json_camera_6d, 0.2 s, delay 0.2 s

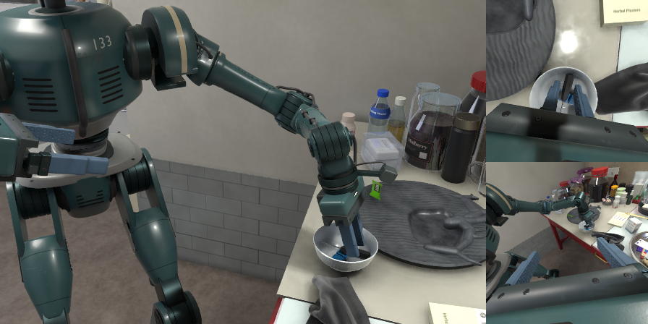R -218 -16 621, 74 8 67, 61 34 -71, 110. L 209 154 861, 29 90 31, -48 42 -77, 27. Camera 1376, 0 -88 -48
{"right": {"position": [-0.218, -0.016, 0.621], "rotation": [0.284, -0.936, -0.209, 0.610, 0.344, -0.714], "gripper": 0.110}, "left": {"position": [0.209, 0.154, 0.861], "rotation": [0.826, -0.073, -0.559, -0.482, 0.422, -0.768], "gripper": 0.027}}

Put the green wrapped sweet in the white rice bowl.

{"right": {"position": [-0.218, -0.016, 0.621], "rotation": [0.284, -0.936, -0.209, 0.610, 0.344, -0.714], "gripper": 0.110}, "left": {"position": [0.221, 0.096, 0.866], "rotation": [0.838, -0.084, -0.539, -0.459, 0.428, -0.779], "gripper": 0.076}}
